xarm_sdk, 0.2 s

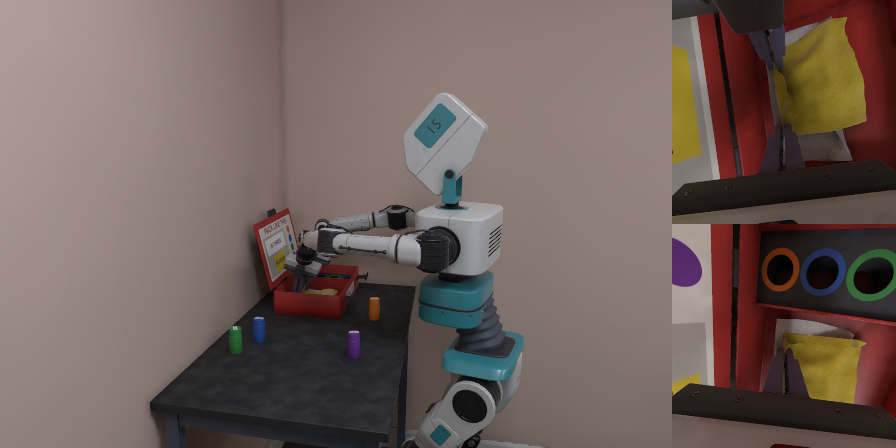R 693 -119 42, 25 11 -96, -92 -28 -27, 4. L 658 1 42, 32 -14 -94, -92 -28 -27, 5. Base. Camera -357 1472 669, 49 -85 -19, -87 -50 0
right.set_servo_cartesian([693.0, -119.5, 42.1, -164.2, 2.1, -72.6])
right.set_gripper_position(28)
left.set_servo_cartesian([657.8, 0.6, 41.9, -163.7, -12.5, -76.5])
left.set_gripper_position(31)
base.move(0.0, 0.0, 0.0)

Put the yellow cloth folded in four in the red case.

right.set_servo_cartesian([698.4, -118.8, 40.1, -164.2, 2.1, -72.6])
right.set_gripper_position(135)
left.set_servo_cartesian([661.7, 1.6, 40.9, -163.6, -12.4, -76.5])
left.set_gripper_position(51)
